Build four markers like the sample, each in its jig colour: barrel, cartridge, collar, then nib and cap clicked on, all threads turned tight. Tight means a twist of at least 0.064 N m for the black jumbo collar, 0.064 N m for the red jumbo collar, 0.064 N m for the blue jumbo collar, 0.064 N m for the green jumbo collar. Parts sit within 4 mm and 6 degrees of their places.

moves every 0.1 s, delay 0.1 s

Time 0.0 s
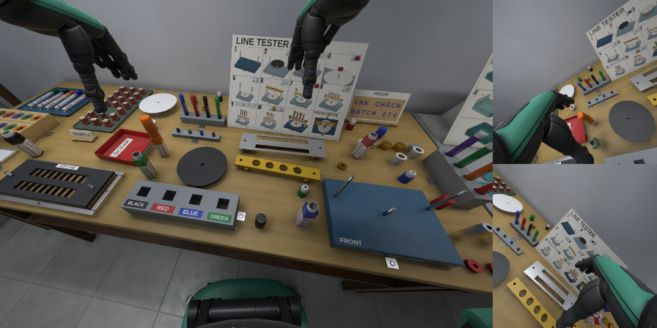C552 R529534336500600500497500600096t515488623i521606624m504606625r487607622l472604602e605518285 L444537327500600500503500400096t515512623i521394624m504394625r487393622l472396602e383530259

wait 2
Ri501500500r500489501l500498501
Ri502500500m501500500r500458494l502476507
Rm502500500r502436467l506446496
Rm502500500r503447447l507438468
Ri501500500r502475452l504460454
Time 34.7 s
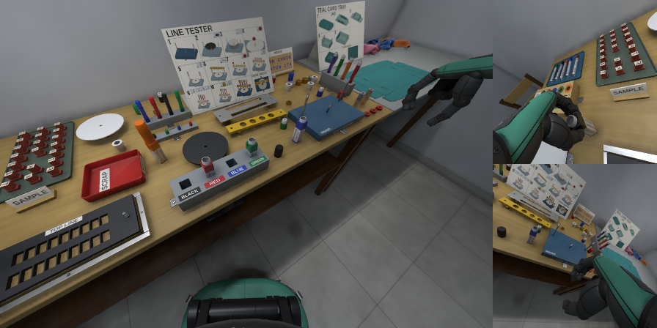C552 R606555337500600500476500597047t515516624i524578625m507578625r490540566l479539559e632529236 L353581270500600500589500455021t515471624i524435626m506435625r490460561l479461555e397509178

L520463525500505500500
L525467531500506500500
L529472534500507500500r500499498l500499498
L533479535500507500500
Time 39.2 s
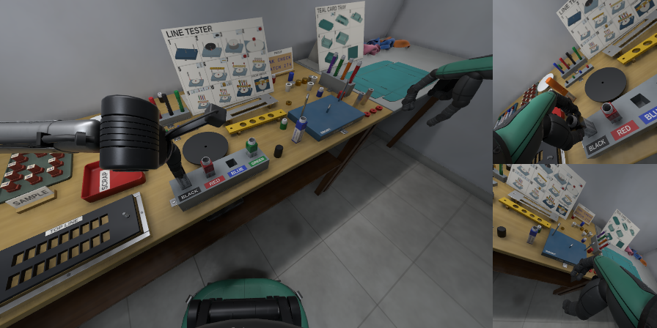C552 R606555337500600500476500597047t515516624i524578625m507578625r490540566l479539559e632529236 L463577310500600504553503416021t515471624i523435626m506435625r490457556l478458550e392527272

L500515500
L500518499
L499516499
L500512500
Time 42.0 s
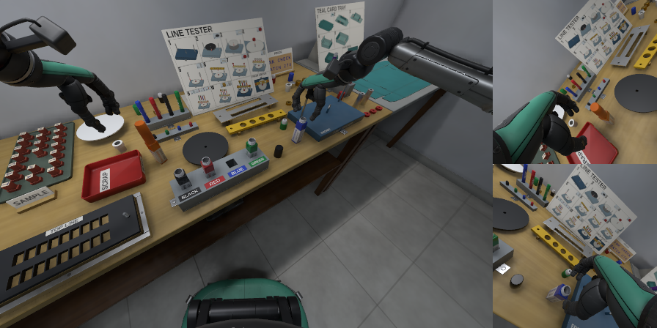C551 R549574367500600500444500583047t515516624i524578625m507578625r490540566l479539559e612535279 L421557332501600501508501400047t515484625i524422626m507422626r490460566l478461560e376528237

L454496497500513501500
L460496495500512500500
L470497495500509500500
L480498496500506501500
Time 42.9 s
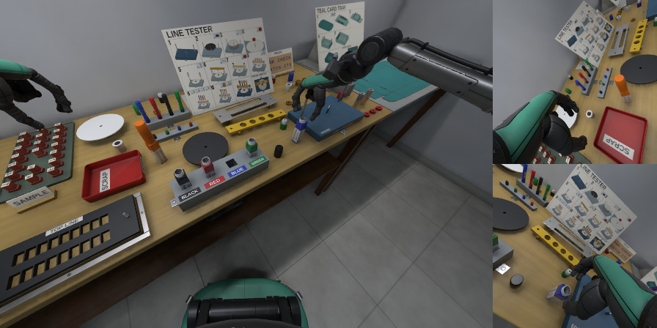C551 R549574367500600500444500583047t515516624i524578625m507578625r490540566l479539559e612535279 L396554330500600500484500401047t515484625i524422626m507422626r490460566l478461560e375530226

hold
R501506499500499500500
R501513499
R501519499
R500522499
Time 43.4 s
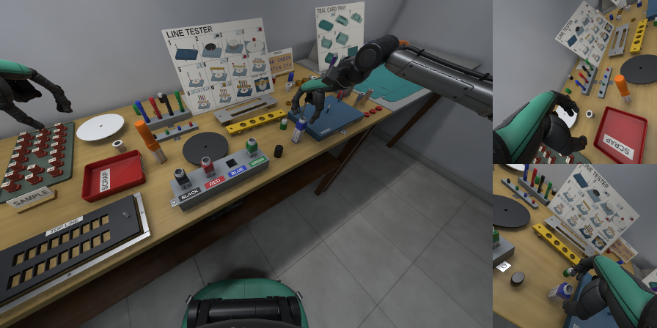C551 R550577366500600500443500582047t515516624i524578625m507578625r490540566l479539559e613536279 L396554330500600500484500401047t515484625i524422626m507422626r490460566l478461560e375530226

R500520499
R500515499
R500508499
hold
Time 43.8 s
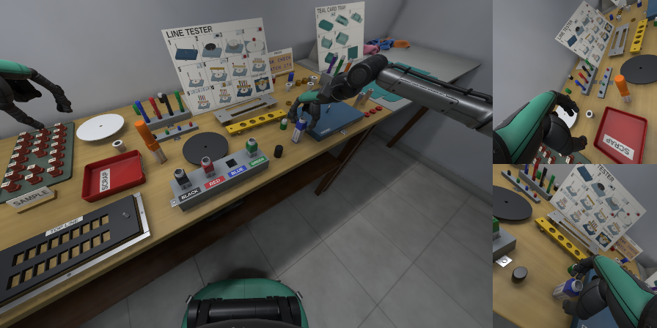C551 R550586366500600500443500582047t515516624i524578625m507578625r490540566l479539559e613539278 L396554330500600500484500401047t515484625i524422626m507422626r490460566l478461560e375530226

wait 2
Rt500505500i500495500m500495500
hold
Rt500505500i500495500m500495500
Rt500504500i500495500m500495500
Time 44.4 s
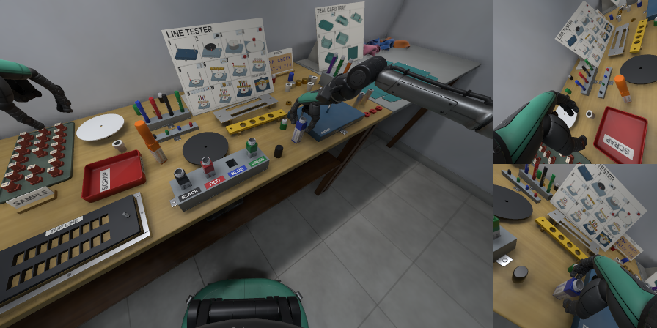C551 R550586366500600500443500582040t515519624i524574625m507574625r490540566l479539559e613539278 L396554330500600500484500401047t515484625i524422626m507422626r490460566l478461560e375530226

Rt500504500i500495500m500495500
Rt500504500i500495500m500495500
Rt500504500i500495500m500495500
Rt500505500i500495500m500495500
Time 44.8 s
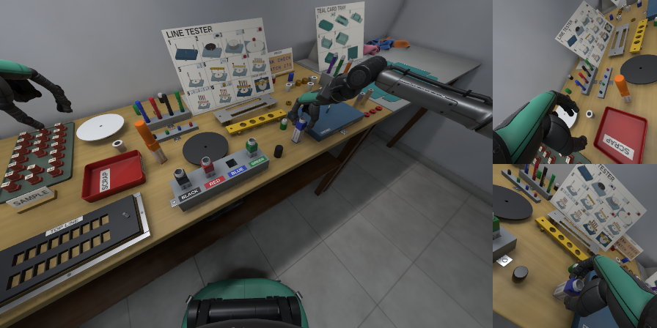C551 R550586366500600500443500582031t515523625i524569625m507569625r490540566l479539559e613539278 L396554330500600500484500401047t515484625i524422626m507422626r490460566l478461560e375530226

Rt500505500i500495500m500495500
Rt500501500i500495500m500495500
Rt500505499i499498499m500498499
Rt501512497i499496499m499496498r500500497l500500498
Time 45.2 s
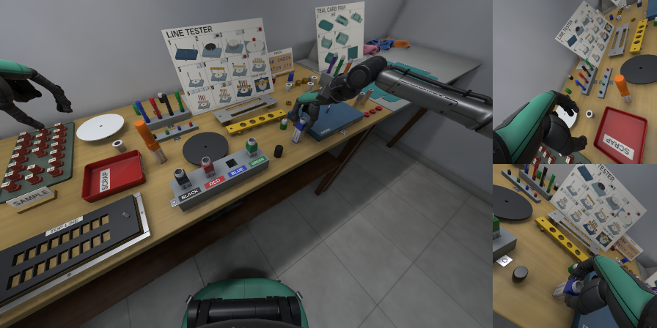C551 R550586366500600500443500582023t515526625i524564626m507564626r490540566l479539559e613539278 L396554330500600500484500401047t515484625i524422626m507422626r490460566l478461560e375530226

Rt502519495i498494498m499494497
Rt502518495i499493498r500500497l501500497
Rt501518495i499490497m500491497r500500497
Rr500500497l501501498
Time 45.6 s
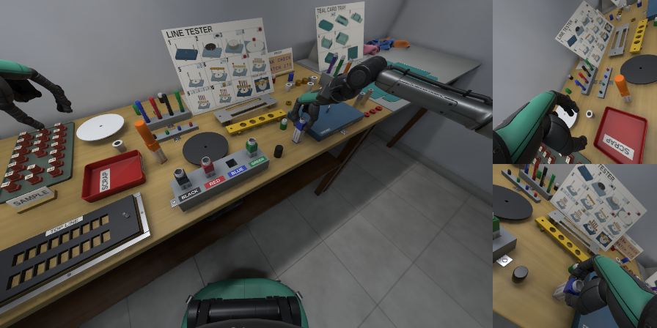C551 R550586366500600500443500582021t515528624i523564626m506564625r490540563l479539557e613539278 L396554330500600500484500401047t515484625i524422626m507422626r490460566l478461560e375530226

R500494500l500500498
R499485500r500500497l500500498
R494475497e500489501
R485467491r500501497l500501498e500486502
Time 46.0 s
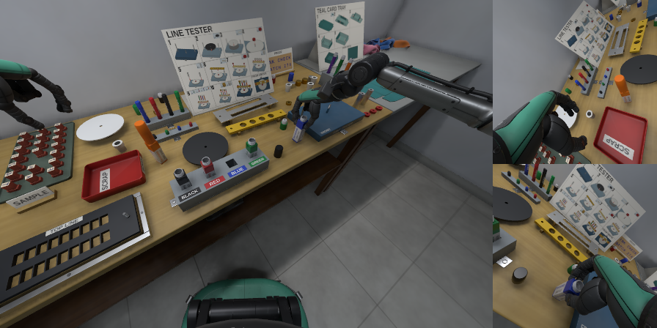C551 R549583366500600499443501582021t515528624i524564625m507564626r490540561l479540555e613539278 L396554330500600500484500401047t515484625i524422626m507422626r490460566l478461560e375530226

R476463484e497486505
R469462480500501500500e495487506
R464464478m499491496r500501498l500501498e492487508
R461470476e490488510
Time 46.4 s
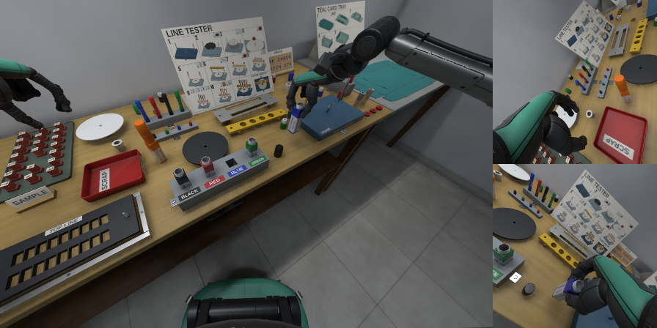C552 R542570361500600500443500582021t515528624i524564625m507564626r490541558l478541553e612532280 L396554330500600500484500401047t515484625i524422626m507422626r490460566l478461560e375529226

R458477474e486489513
R456483473499501500500r500502499e486491513
R455488471e482491515
R454494470500501500500e479493516
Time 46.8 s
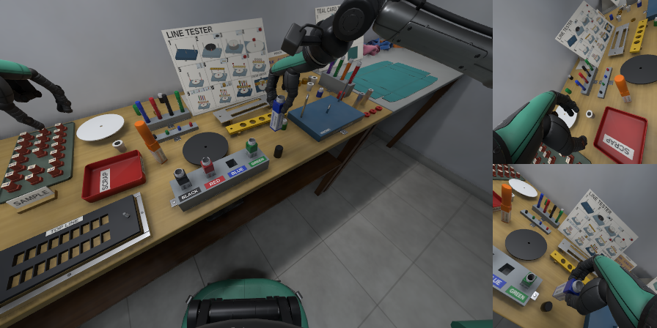C551 R522558349500600500445500583021t515528624i524564625m506564625r490542556l478542551e606528285 L396554330500600500484500401047t515484625i524422626m507422626r490460566l478461560e375530226

R454500471e476495517
R455508472500501500500e475497517
R462519475
R471529481
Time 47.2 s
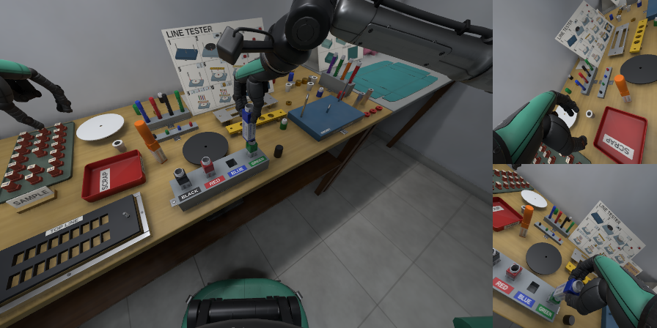C552 R502558336500600500446500584021t515528624i524564625m506564625r490543556l478542551e596525292 L396554330499600500484500401047t515484625i524422626m507422626r490460566l478461560e375530227

R481531488
R490523493500500501500
R496514496
R499508498
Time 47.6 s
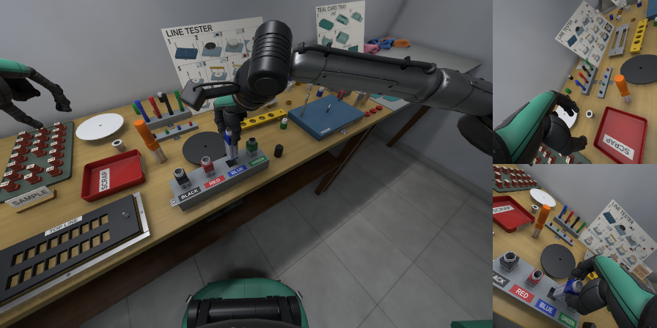C552 R493569330500600500446500584021t515528624i524564625m506564625r490543556l478542551e591529295 L396554330500600500484500401047t515484625i524422626m507422626r490460566l478461560e375530226

hold
R500501500
hold
hold
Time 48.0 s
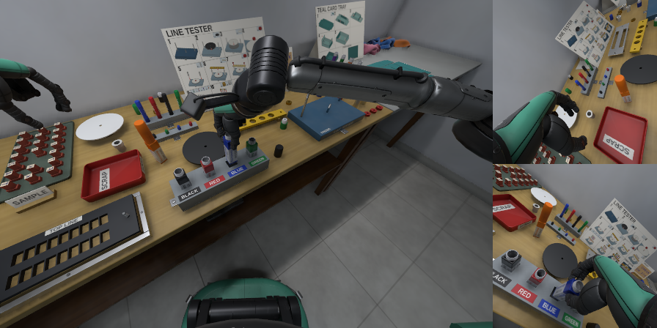C552 R493571330500600500446500584021t515528624i524564625m506564625r490543556l478542551e591531295 L396554330500600500484500401047t515484625i524422626m507422626r490460566l478461560e375530226

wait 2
R499501500499501500500
R499503501498501500500
R499505501
R500505501499500500500
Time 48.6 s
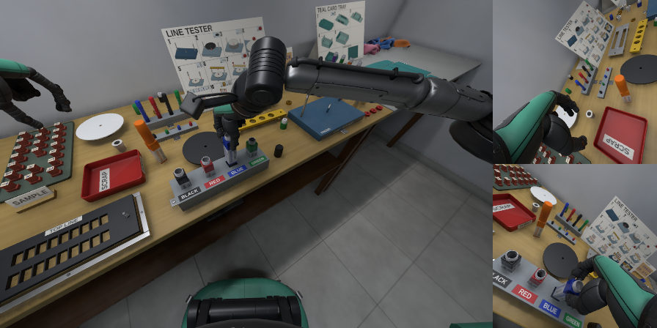C552 R492572330500600498447501585021t515528624i524564625m506564625r490543556l478542551e590531296 L396554330500600500484500401047t515484625i524422626m507422626r490460566l478461560e375530226

R500505500
R500505500
R500504500
R500503500
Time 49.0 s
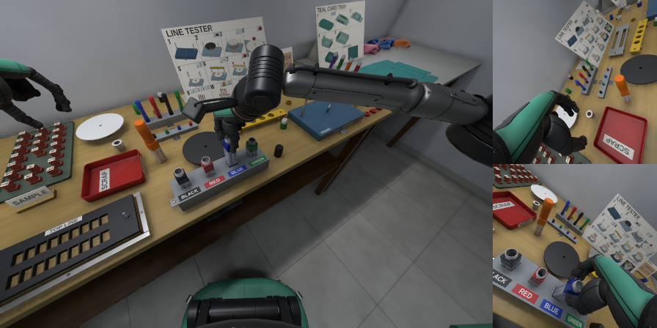C552 R492575330500600498447502585021t515528624i524564625m506564625r490543556l478542551e590532296 L396554330500600500484500401047t515484625i524422626m507422626r490460566l478461560e375530226

hold
hold
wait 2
R500507499e499500500
R500515499e501503499
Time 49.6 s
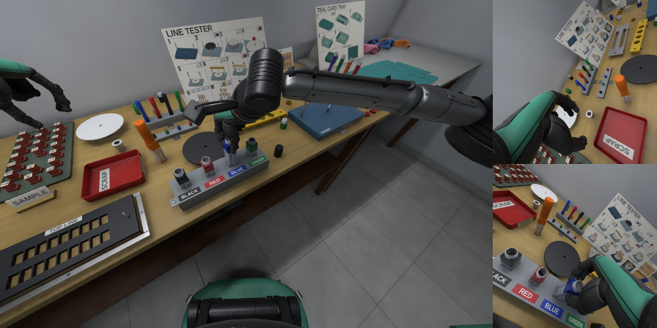C552 R492575330500600498447502585021t515528624i524564625m506564625r490543556l478542551e590533296 L396554330500600500484500401047t515484625i524422626m507422626r490460566l478461560e375530226

R500518500
R500517500
R500512499
R500507500
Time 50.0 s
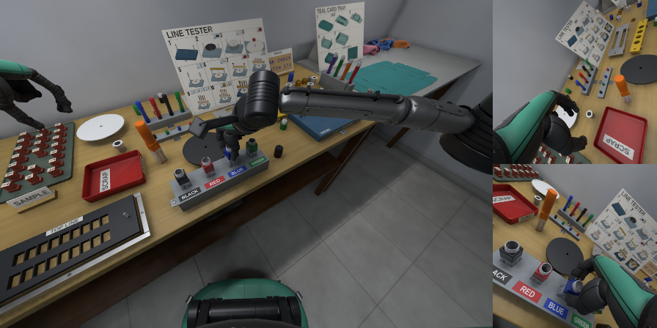C551 R492583331500600498447502585021t515528624i524564625m506564625r490543556l478542551e590535296 L396554330500600500484500401047t515484625i524422626m507422626r490460566l478461560e375530226

hold
hold
hold
Rt501514497i498493498m500494498 L502502507500499500500t500497500i500504500m500503500
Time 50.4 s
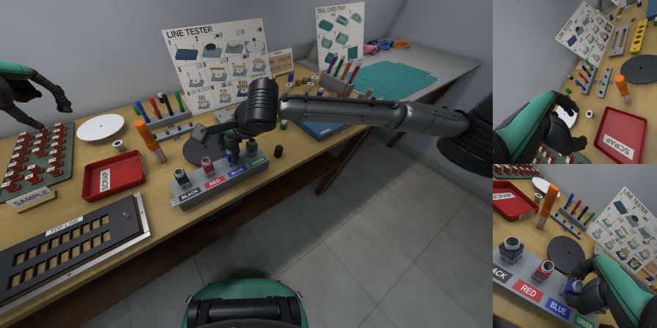C551 R492585331500600498447502585021t515528624i524564625m506564625r490543556l478542551e590536296 L396554330500600500484500401047t515484625i524422626m507422626r490460566l478461560e375530226

Rt500505499i499498499m500498499 L504504516500498500500t500495500i500506500m500506500
R500500500t500499500i500501500m500501500 L507507527500497500500t500495500i500507500
R500499500t500499500i501501500m500501500 L509510535500496500500t500495500m500505500
R500491500t500498500i501502500m500502500 L511511541500496500500t500496499i500504499m500503499e506495538
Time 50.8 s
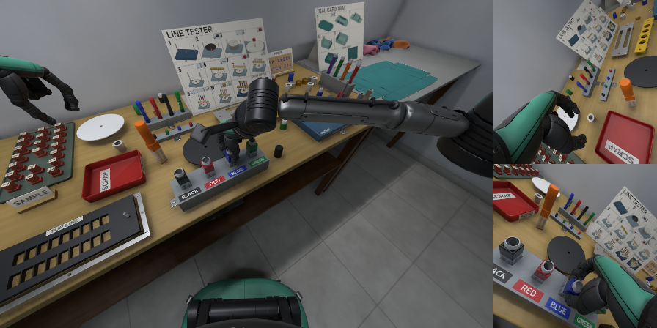C551 R492585331500600498447502585022t515527625i524564625m506564625r490543556l478542551e590536296 L397556335500600500486500401040t515481625i524426626m507426626r490460566l478461560e375529233

R501482500t500498500i500502500m500502500 L512512544500495500500t501485497i499509498m499508498r500500498l501500498e510494541
R502474500t500495500i500506500m500506500r500499501l500499501 L512511546501495501500t500498500i500502500m500502500r500501500l501500500e513494542
R505470500t500490500i500511500m500511500r500499502l500499504 L513513546501495501500t501491498i500504499m500505499r500500499l500500499
R519473501500501500500t500492500i500510500m500510500r500498506l500499503 L513511547501495500500t500506501i501495501m500497501r500500501l500500501
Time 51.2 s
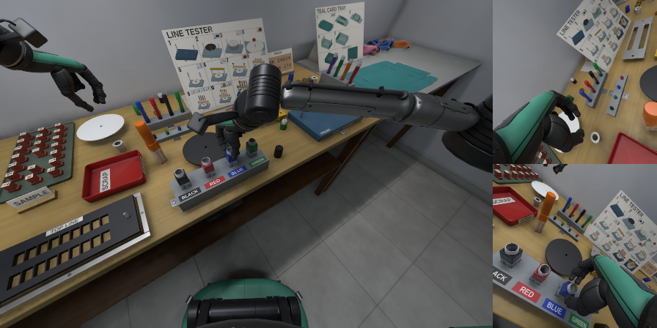C551 R492578331500600498447502585029t515524625i524567625m506567625r490543556l478541551e590533296 L402562355500600499493499400021t515470623i523435625m506433624r490460565l479461559e379527250

R536480502500503500500m500507500r500499504l501498506 L512512546501494500500t500505501
R547487503500504500500r500497504l500500503e536494477 L511512541501495501500m500496501
R551491503500504500500r500498503l500500503e538495472 L510511535501496501500i500499500
R551492502500504499500r500499503l500500502e537497469 L507510524501497500500
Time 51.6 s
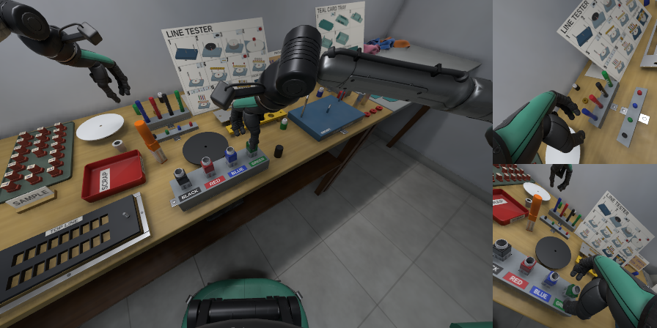C552 R506569331499600498450501587046t515516625i524577625m506578625r490541561l478539557e601530289 L407567374500600499500499400030t515476624i524430626m506431625r490460566l479461560e389527268

R551492502500504499500r500500502 L503509513
R551492502500504499500r500501503l501499502 L500506505
R552493502500504500500r500500502 L500503503
R552493503500505500500r500501501
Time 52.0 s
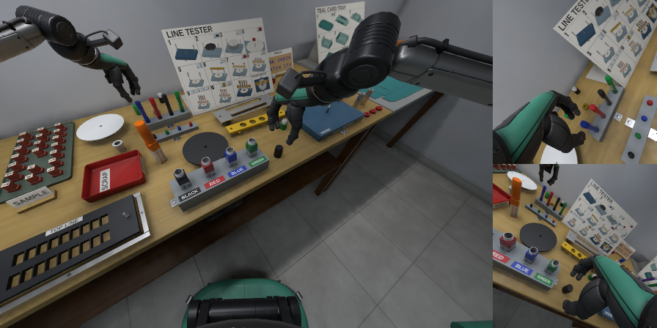C551 R528566333500600499456501590047t515516625i524577625m506578625r491539564l478539559e616530275 L409571382500600499503499400032t515476625i524430625m506430625r490460566l479461560e394528274

R552492504500505500500r500501501
R552492503500504499500
R551493503500504499500
R551493503500504500500
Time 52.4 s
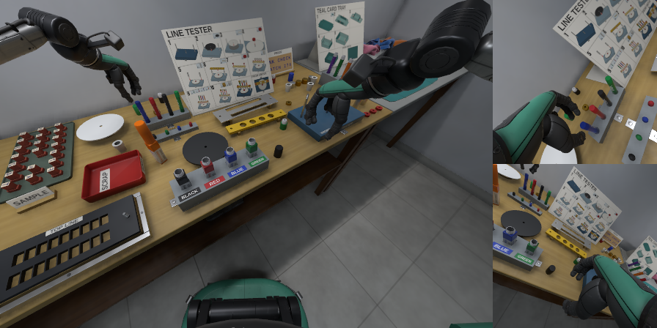C551 R551562334500600499462501592047t515516625i524577625m506578625r491540566l479539560e626530259 L409571382500600500503500400032t515476625i524430625m506430625r490460566l479461560e394528274

R552492503500504500500
R552492503500505499500
R552492503500505499500
R551493503500504500500
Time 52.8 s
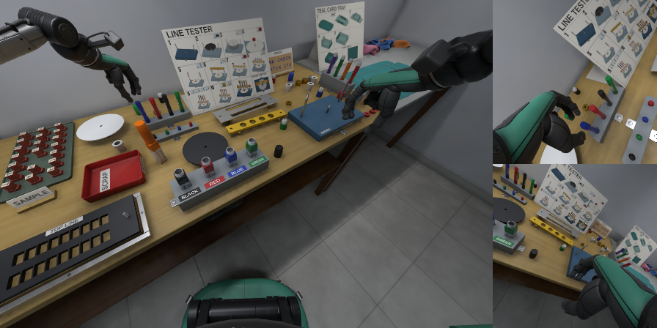C551 R574559336500600499468500595047t515516625i524577625m506578625r491541566l479539560e630530246 L409571382500600500503500400032t515476625i524430625m506430625r490460566l479461560e394528274

R551493503500504500500
R548493503500504499500
R542493502500504499500
R532495502
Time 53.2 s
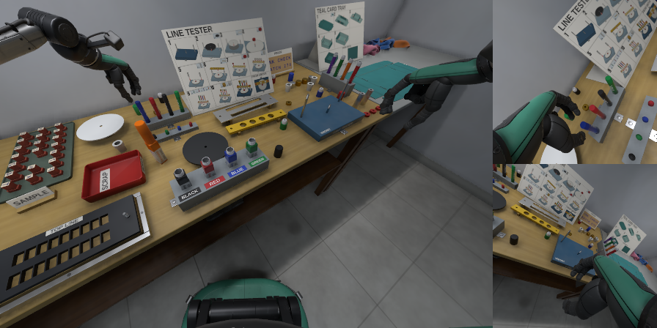C551 R595556337500600499474501596047t515516625i524577625m506578625r491541566l479539560e632529238 L409571382500600500503500400032t515476625i524430625m506430625r490460566l479461560e394528274

R521497501501502500500
R510498501
R503499500
hold
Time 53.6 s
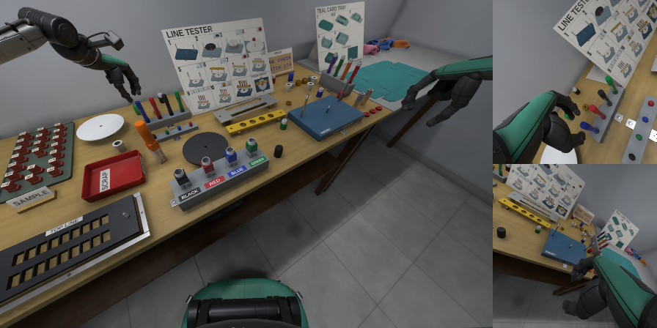C551 R606555338500600500477500597047t515516625i524577625m506578625r491541566l479539560e632529236 L409571382500600500503500400032t515476625i524430625m506430625r490460566l479461560e394528274

hold
L501505499
L501512499
L501518499
L501521500
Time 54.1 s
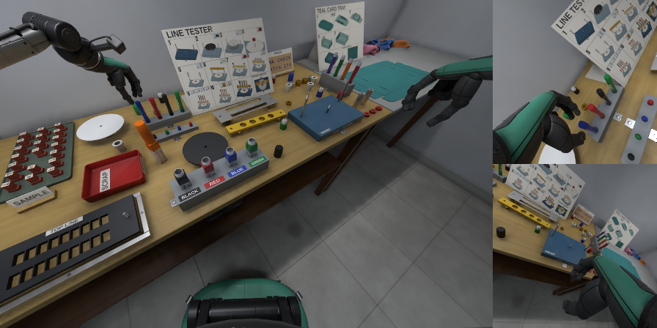C551 R606555338500600500477500597047t515516625i524577625m506578625r491541566l479539560e632529236 L410574382500600500503500400032t515476625i524430625m506430625r490460566l479461560e394529274

L500523500500499500500
L500523500
L500524500e500505499
L500523500
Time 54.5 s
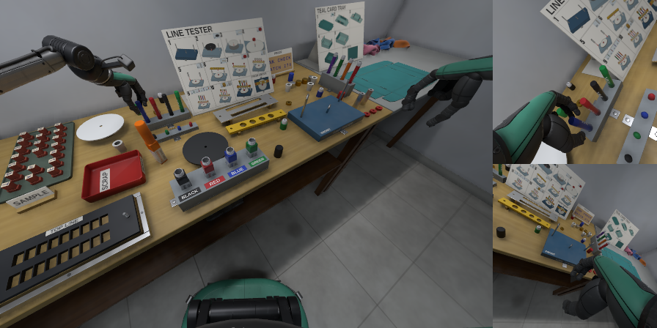C551 R606555337500600500477500597047t515516625i524577625m506578625r491541566l479539560e632529236 L410584382500600500504500400032t515476625i524430625m506430625r490460566l479461560e394533274

L500519500
L500514499
L500507499
hold
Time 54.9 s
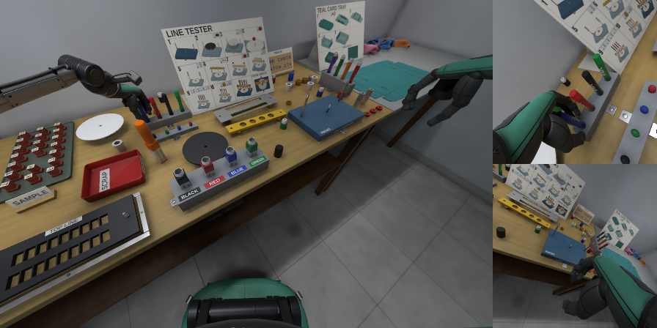C552 R606555337500600500477500597047t515516625i524577625m506578625r491541566l479539560e632529235 L410591382500600500504500400032t515476625i524430625m506430625r490460566l479461560e394535274

hold
Lt500496500i500503500m500503500
Lt500494500i500505500m500505500
Lt500494500i500505500m500505500
Lt500495500i500505500m500505500
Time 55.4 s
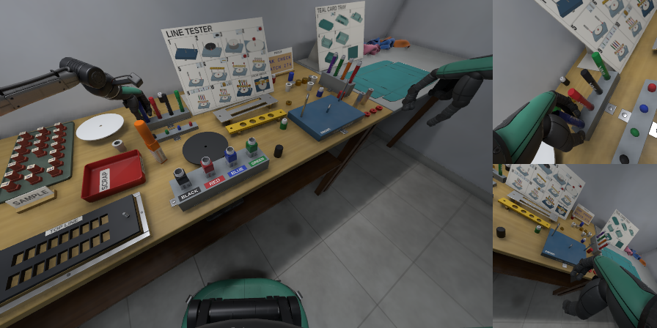C552 R606555337500600500477500597047t515516625i524577625m506578625r491541566l479539560e632529235 L410593382500600500504500400026t515474625i524433625m506432625r490460566l479461560e394535274

Lt500496500i500505500m500505500
Lt500496500i500505500m500505500
Lt500495500i500506500m500505500
Lt500495500i500506500m500505500
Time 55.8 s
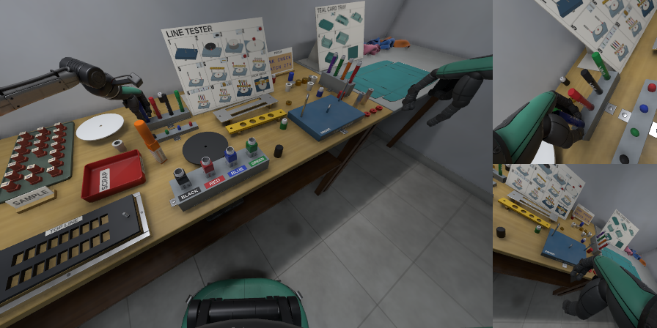C552 R606555337500600500477500597047t515516625i524577625m506578625r491541566l479539560e632529236 L410593382500600500504500400015t515468625i524439626m506438626r490460566l479461560e394535274

Lt500495500i500506500m500506500
L500500500t500496499i499502499m500502499
Lt500491497i499503498m500503497r500500498l500500498
Lt501486495i498505497m499505496r500500497l501500497
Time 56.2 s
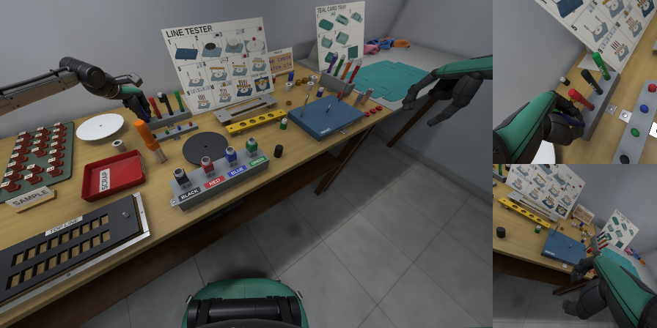C552 R606555337500600500477500597047t515516625i524577625m506578625r491541566l479539560e632529236 L410592382500600500504500400009t515466625i524443626m506442626r490460566l479461560e394535274

hold
Li499507498m500508498r500500497l501499497
L500498500r500500497
L500491500m500507497l500500498
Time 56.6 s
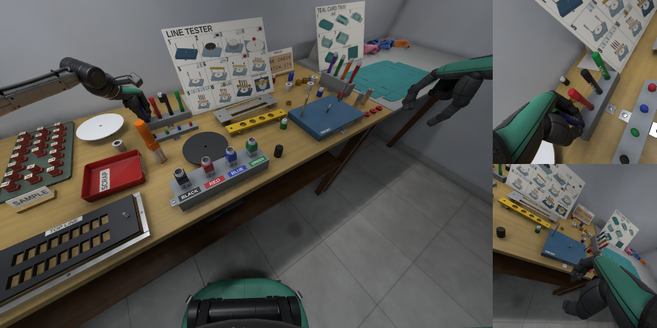C552 R606555337500600500477500597047t515516625i524577625m506578625r491541566l479539560e632529235 L410593382500600500504500400008t515464624i524442625m506441625r490460563l479461557e394535274

L500482500r500500497l500500498
L500476499
L501473499t501487496r500499497l500499498
L503467498
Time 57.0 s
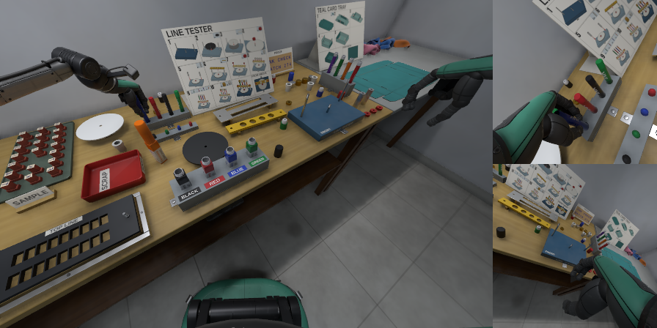C552 R606555337500600500477500597047t515516625i524577625m506578625r491541566l479539560e632529235 L410586382500600500504500400008t515465624i524443625m506442625r490460559l479460554e393533274

L507462496e499484499
L520466487r500499498l500499498
L534473478
L543483472
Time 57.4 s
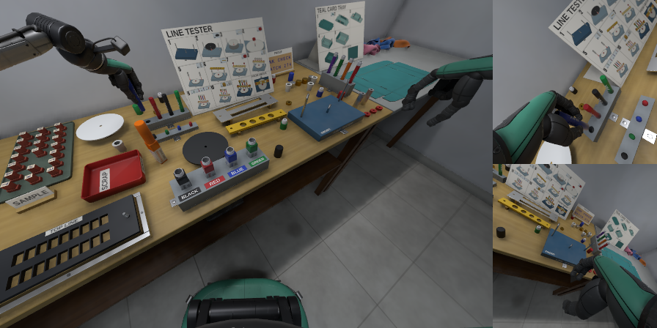C552 R606555337500600500477500597047t515516625i524577625m506578625r491541566l479539560e632529235 L412573380500600500504500400008t515465624i524443625m506442625r490459558l478460553e392528272

L546491470
L547495470t502487496r500498499
L547496470e500494499
L547497469e502494502
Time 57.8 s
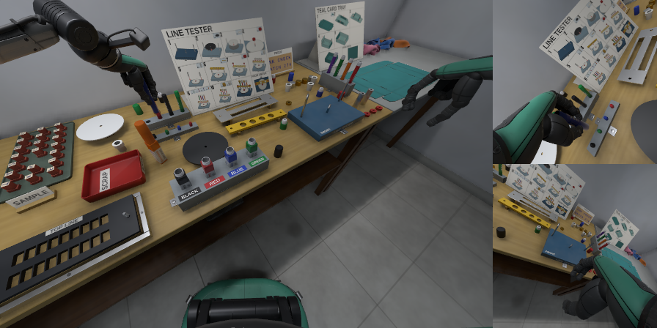C551 R606555337500600500477500597047t515516625i524577625m506578625r491541566l479539560e632529236 L431567369500600501504501400008t515465624i524443625m506442625r490458556l478459551e390526269

L547496469e504493504
L547498469
L547495471
L547498470
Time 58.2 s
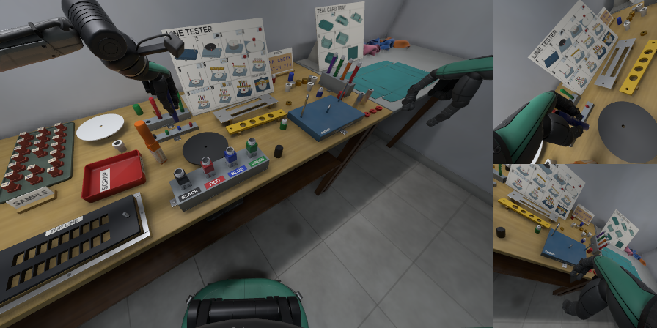C551 R606555338500600500477500597047t515516625i524577625m506578625r491541566l479539560e632529236 L454565354500600501504501400007t516465624i524443625m506442625r490457555l478459551e391523270

L548496470
L547496470e520490518
L546496470
L544498472
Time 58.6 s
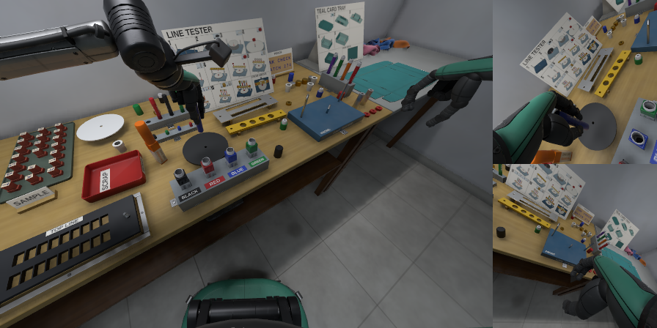C551 R606555338500600500477500597047t515516625i524577625m506578625r491541566l479539560e632529236 L475564341500600500504500400007t516465624i524443625m506442625r490457555l478459551e398521277

L539499475
L528502482
L516505490
L507505495
